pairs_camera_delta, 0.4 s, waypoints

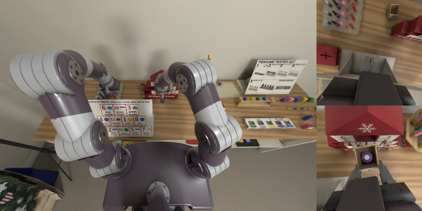R 34 -98 775, 7 12 99, 98 -19 -4, 52. L -270 -87 686, 1 31 95, 100 -2 0, 4. Base. Head 0 57. Camera 789, 0 -54 -84

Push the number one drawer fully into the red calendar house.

R: position x=+3 y=-3 z=-1 rotation rx=-5.0 ry=-3.1 rz=+2.1 grip=-10 | L: position x=+0 y=+0 z=+0 grip=+3 | base forward=+0 left=+1 turn_left=+0.0
